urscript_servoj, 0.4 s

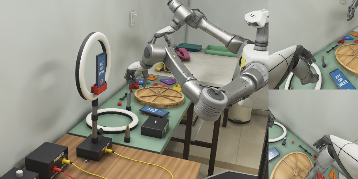R joints 106 44 -62 97 -102 97 -105, 563 7 1071, 0 0 -100, 100 0 0, 104, tips 9 -10 133, 25 112 135, 7 113 135, -11 113 131. L joints 46 77 -22 120 87 -67 39, 608 290 973, -4 -32 -95, -94 32 -7, 43, tips 14 -21 134, 25 -80 136, 6 -81 135, -11 -81 131. Torso joints 552. Base. Camera 240 1814 1490, 23 -91 -33, -96 -26 4
servoj([1.8579, 0.7640, -1.0852, 1.6983, -1.7804, 1.6900, -1.8370]) # right
rq_move(0) # right
set_thumb([0.009, -0.010, 0.133]) # right
set_index([0.025, 0.112, 0.135]) # right
set_middle([0.007, 0.113, 0.135]) # right
set_ring([-0.011, 0.113, 0.131]) # right
servoj([0.7984, 1.3366, -0.3848, 2.0994, 1.5254, -1.1746, 0.6763]) # left
rq_move(149) # left
set_thumb([0.014, -0.021, 0.134]) # left
set_index([0.025, -0.080, 0.136]) # left
set_middle([0.006, -0.081, 0.135]) # left
set_ring([-0.011, -0.081, 0.131]) # left
set_torso([0.552])
set_base([0.000, 0.000, 0.0000])

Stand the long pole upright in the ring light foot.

servoj([1.8591, 0.7629, -1.0845, 1.6999, -1.7793, 1.6912, -1.8340]) # right
servoj([1.0221, 1.0928, -0.6407, 1.9939, 1.2961, -1.3027, 0.5753]) # left
set_middle([0.006, -0.080, 0.135]) # left
set_base([0.000, 0.000, -0.0002])
